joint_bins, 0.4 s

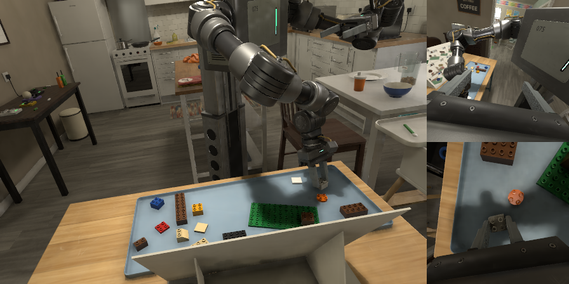R joints 72 27 -112 104 -64 -39 0, 475 -211 25, 28 -8 -96, -26 -97 0, 33. L joints 60 33 -39 115 -67 43 -120, 376 53 438, -51 -83 -22, -84 54 -6, 110. Torso joints 835. Camera 743 -934 568, -64 62 -46, 73 68 -10

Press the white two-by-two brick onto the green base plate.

133 131 130 137 118 130 142 50 128 128 128 128 128 128 128 255 128
